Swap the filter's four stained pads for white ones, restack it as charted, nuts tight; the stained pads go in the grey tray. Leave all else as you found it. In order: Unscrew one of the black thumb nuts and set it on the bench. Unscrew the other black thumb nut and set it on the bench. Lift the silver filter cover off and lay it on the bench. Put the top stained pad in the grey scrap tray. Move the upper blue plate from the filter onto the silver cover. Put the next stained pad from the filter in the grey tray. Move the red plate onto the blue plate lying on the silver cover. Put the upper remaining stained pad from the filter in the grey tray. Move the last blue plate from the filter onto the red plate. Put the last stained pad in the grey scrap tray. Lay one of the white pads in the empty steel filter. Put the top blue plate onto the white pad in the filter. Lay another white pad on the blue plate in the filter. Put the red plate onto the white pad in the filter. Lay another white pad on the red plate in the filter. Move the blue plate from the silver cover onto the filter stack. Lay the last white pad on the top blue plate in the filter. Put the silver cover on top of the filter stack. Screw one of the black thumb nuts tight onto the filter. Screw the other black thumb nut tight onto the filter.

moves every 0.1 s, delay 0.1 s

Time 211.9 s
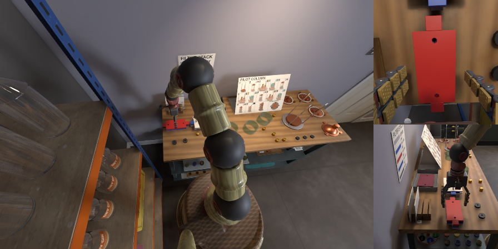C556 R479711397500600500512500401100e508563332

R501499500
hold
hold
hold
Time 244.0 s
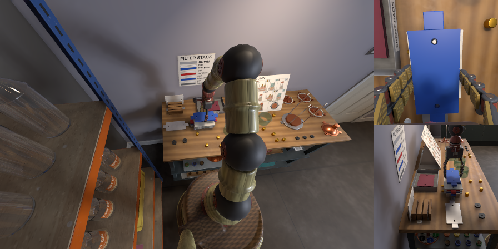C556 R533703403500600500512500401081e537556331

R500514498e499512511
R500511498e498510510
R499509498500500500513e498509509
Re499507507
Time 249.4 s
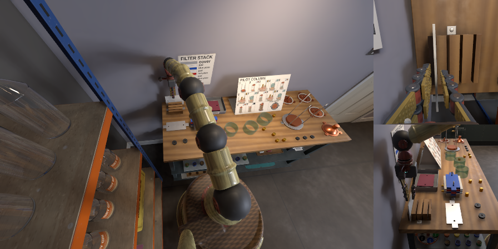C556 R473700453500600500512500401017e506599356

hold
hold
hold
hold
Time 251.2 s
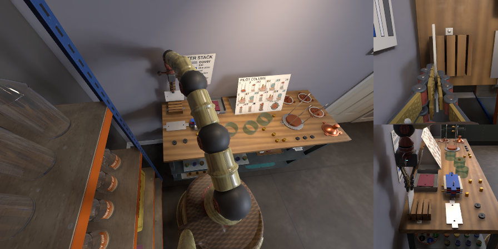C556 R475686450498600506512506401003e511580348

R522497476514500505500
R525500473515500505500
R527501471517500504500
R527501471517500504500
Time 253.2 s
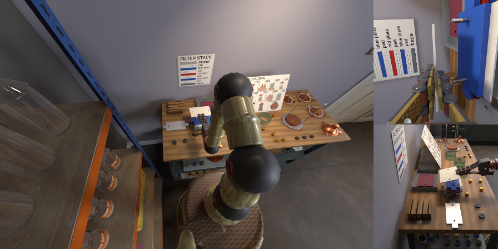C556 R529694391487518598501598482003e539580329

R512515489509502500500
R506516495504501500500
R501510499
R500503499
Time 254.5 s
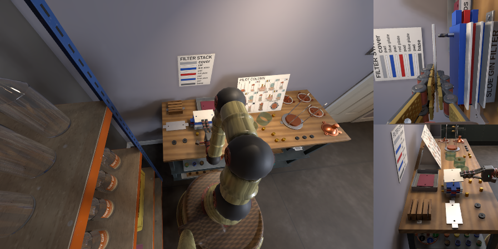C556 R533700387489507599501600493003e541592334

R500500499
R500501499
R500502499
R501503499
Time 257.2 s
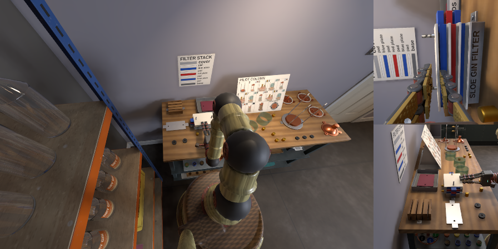C556 R533709387489507599501600493013e541601337

R501498489
R503496480
R503489477
R502479482499500500504
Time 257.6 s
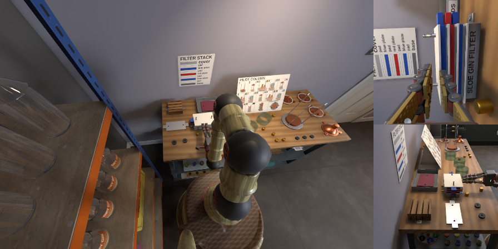C556 R534707380489507599501600493013e542600335

R496470492496499500500
R489467502492498501512
R482477506487498501500
R478489508483498501520
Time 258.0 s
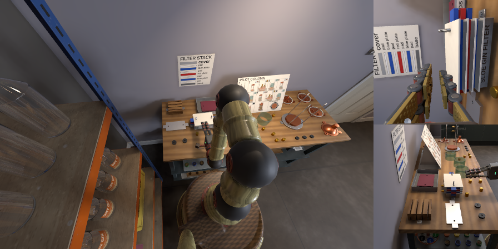C556 R529696380487519597500598481015e538579328

R476496508482498501500
R477497508482498500520
R477497507481498500500
R477496508481498500511
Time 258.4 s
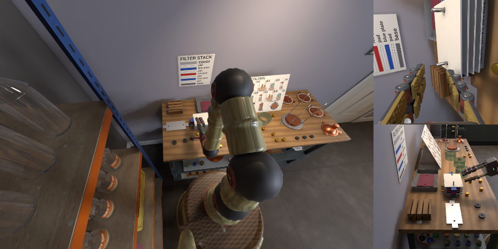C556 R519695384484545588500589455042e531560317

R477498507481498499500
R477499507481498499513
R477500507481498499500
R478500508481498499513
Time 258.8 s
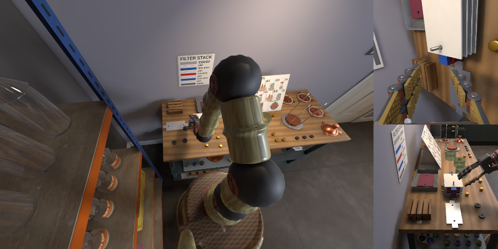C556 R509695388483567572503573432058e528548309

R478501508481498498500
R478502507481498497513
R477503507481498497500
R477504507482499497513
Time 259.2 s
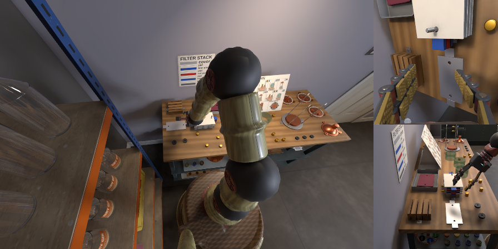C556 R498696391484585550508551414074e525545309

R477505507482499496500
R478505507482499495513
R477505506482500495500
R477506506483500495514
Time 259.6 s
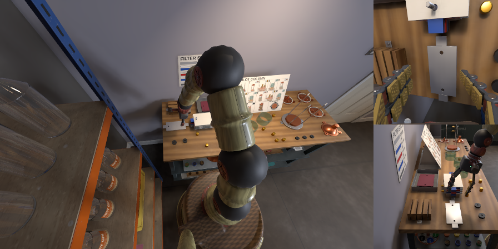C556 R488699395491597524511525404091e518549317

R477508507483500494500
R479512507484500494507
R486524505489500496500
R494535502494500498500
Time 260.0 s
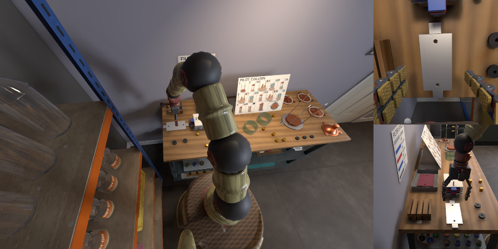C556 R479706398500600502512502401101e510560329

R499533499
R501522498
R502510498
R502502499
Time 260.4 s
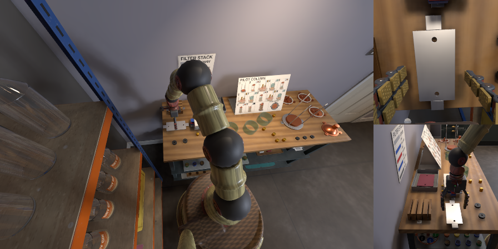C556 R479718397500600500512500401101e507567334

hold
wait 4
R502498499
hold
hold
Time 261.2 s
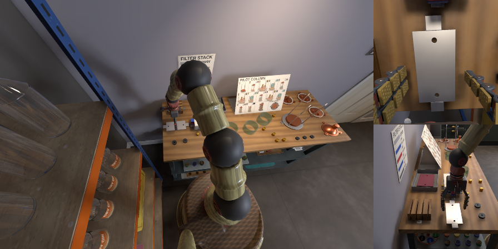C556 R479718398500600500512500401101e507567334

hold
R501507500500500500495
R502516500
R502519499
R501516500
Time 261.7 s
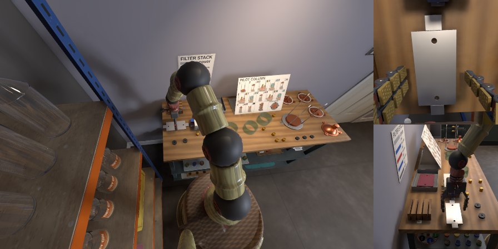C556 R479722398500600500512500401101e506571337

R501508500
R501501499
hold
R501498498500499500479
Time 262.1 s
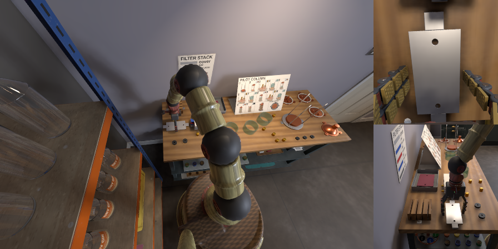C556 R479726398500600500512500401096e506573338

hold
R501499500
hold
hold
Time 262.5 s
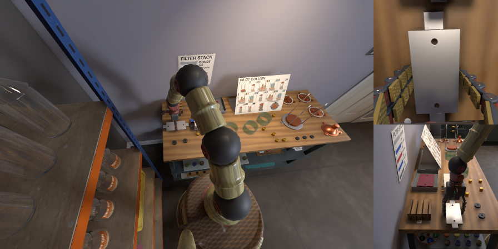C556 R479726398500600500513500401082e505573338

hold
R502499500500500501492
hold
hold
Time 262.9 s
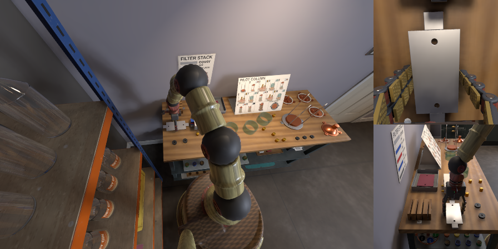C556 R479726398500600500513500401082e506573338

R501499499500500500500
hold
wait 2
R501488499
R501475499
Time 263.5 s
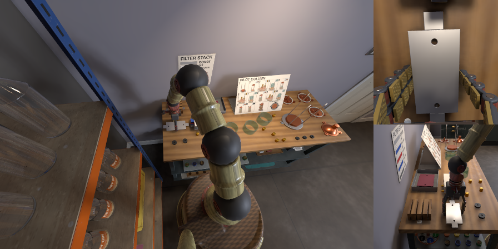C556 R479726397500600500513500401082e506572337

R501459500
R501449500
R503444500
R507445500
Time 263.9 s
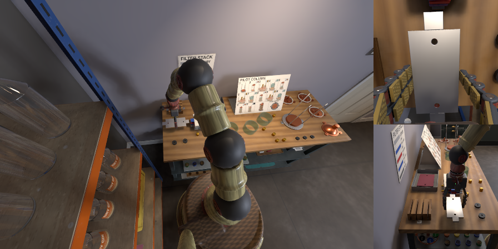C556 R479709397500600500513500401082e510561329

R521454502
R536466503
R548481504
R553492505
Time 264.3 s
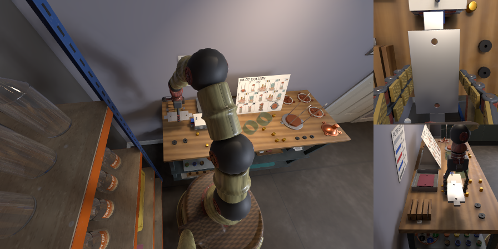C556 R490692399500600500513500401082e519552324

R555498503
R555498504
R555497503
R554498502
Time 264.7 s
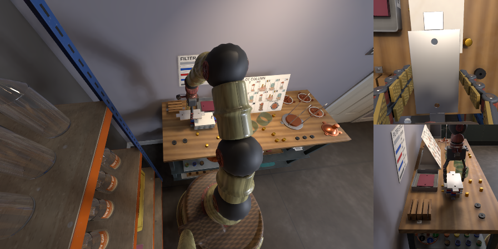C556 R513692401499600500513500401082e530550324

R550498503
R543499503
R525506502
R508513500
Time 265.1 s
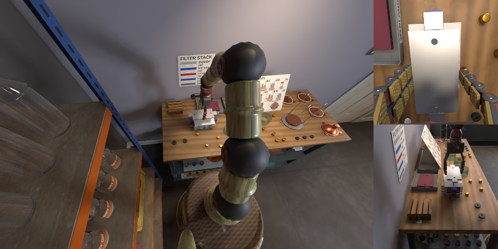C556 R533692402499600500513500401082e537551325

R499510499
hold
hold
hold
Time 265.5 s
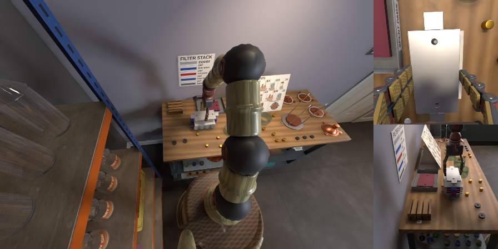C556 R534697402500600500513500401082e538552326

hold
hold
R499498499
R499498499
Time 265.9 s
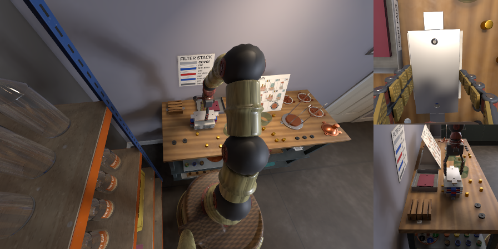C556 R533697402500600500513500401082e537553327

hold
hold
hold
R499499498
R499501498
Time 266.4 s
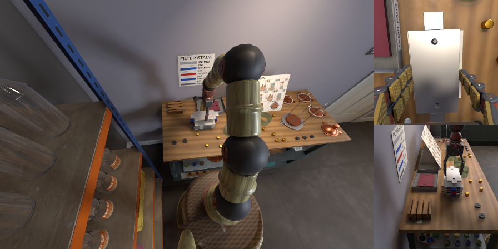C556 R533697402500600500513500401082e537553327

R499503498
R500502499
R500502499
R500501499
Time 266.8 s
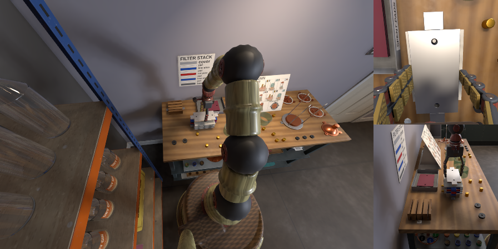C556 R533699402500600500513500401082e537554328

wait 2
R500497499
hold
R500499499
R500504499
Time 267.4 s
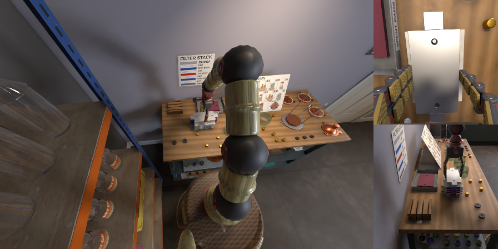C556 R533700402500600500513500401082e537554328

R500509499
R500510499
R500510499500500500513
hold
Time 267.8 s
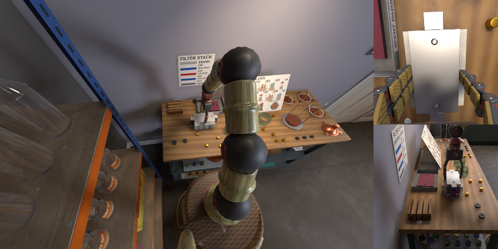C556 R533705402500600500513500401082e537557331

R500499498
hold
hold
hold
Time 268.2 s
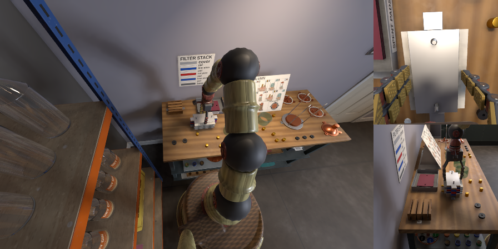C556 R533705402500600500513500401095e537557332

hold
hold
R500488499
R499477498500499500497
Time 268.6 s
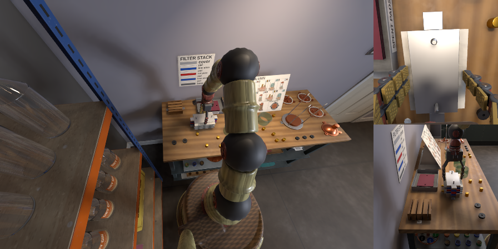C556 R533704402500600499513499401095e537556330

R494470495500495500500
R488472489500490500495
R482482486500486500500
R479494483500483500500
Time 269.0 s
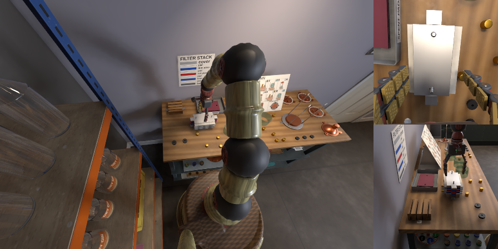C556 R528693399500600500526500403092e535550323

R478500483499482500493
R478498483500482501492
R478498482500482501500
R478498482500482501497
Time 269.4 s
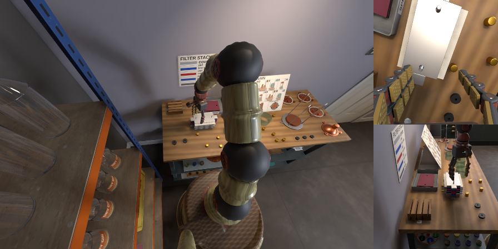C556 R519694391500600500551500414082e531548319

R478499482499481500500
R478499482500481500496
R478499482500482501500
R478498483500482501496
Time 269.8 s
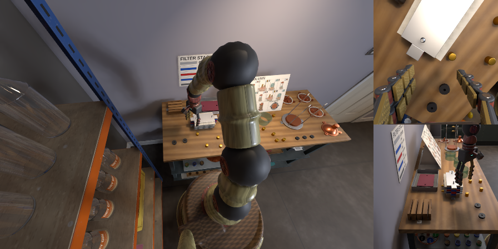C556 R509694384500600500574500432075e527546315

R479498483500482500500
R479498483500482500496
R479499482499482501500
R479499482499482501496
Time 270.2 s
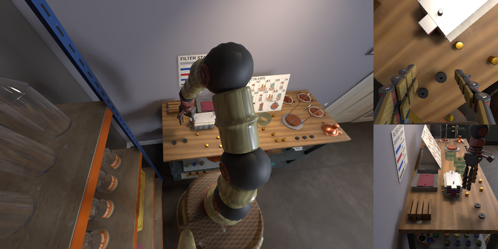C556 R499694377500600500589500455068e522544311

R479498483500482501500
R479498483500482501496
R479499482500481500500
R479499482499481500495
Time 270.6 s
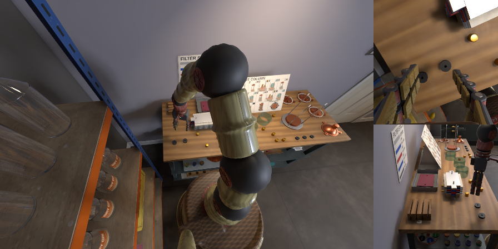C556 R489694369500600501598500482061e518543307

R479498483499482501500
R480501484500482501496
R482515485500484501500
R485529487500487501500
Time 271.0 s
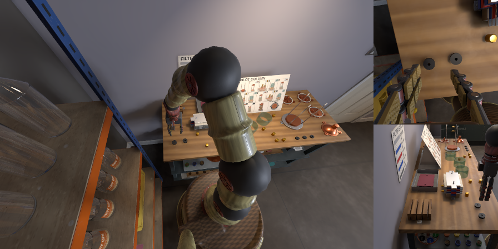C556 R480696363500600500600500509054e513544306

R491539493500492500500
R498541498
R501533499500500501500
R502522499
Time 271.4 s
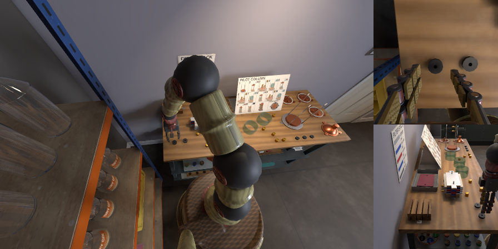C556 R478713360501600500599499516054e507553314

R502509499
hold
R501498499
hold
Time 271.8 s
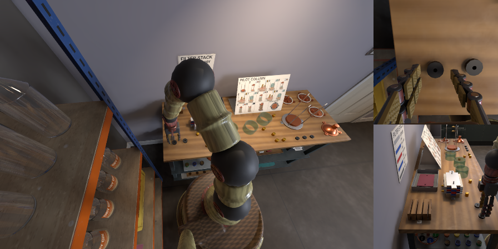C556 R478716361500600500599500516054e505555316

hold
hold
R502498500
hold
hold
